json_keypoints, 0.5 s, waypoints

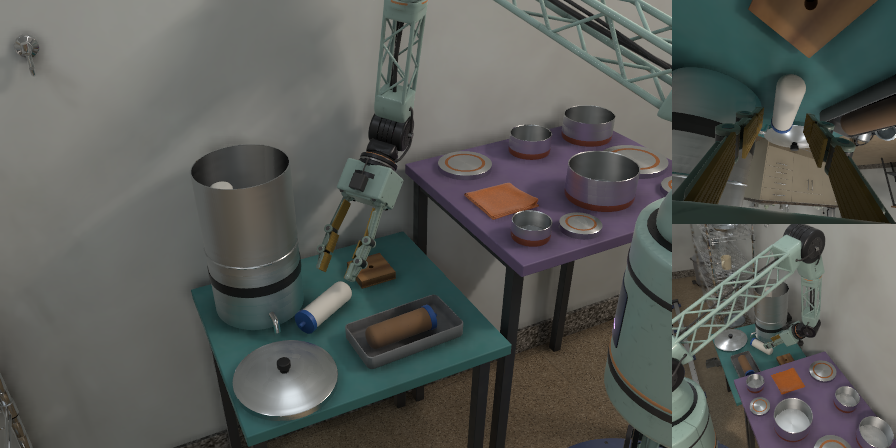R 734 -38 97, 9 70 -71, -99 13 1, 66. Base. Camera 111 1046 983, 42 -74 -53, -88 -47 -6
{"arm": {"points": [723.7, -122.0, 181.2, 776.4, -43.2, 96.1, 691.5, -31.9, 97.1]}, "base": [0.0, 0.0, 0.000]}

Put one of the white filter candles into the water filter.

{"arm": {"points": [717.9, -98.5, 116.4, 774.1, -20.2, 33.1, 689.6, -6.3, 33.3]}, "base": [0.0, -0.1, 0.000]}
